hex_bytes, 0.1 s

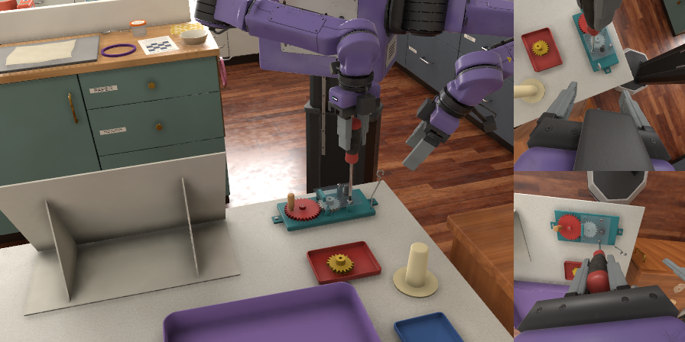R 170 533 969, -1 100 0, 88 1 48, 30. L 297 563 958, -46 87 16, 31 0 95, 80. Base. Camera 730, -3 52 85, 100 6 0

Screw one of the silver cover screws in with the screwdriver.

8008008007F97FFABAC9180080080080080080026E800800800
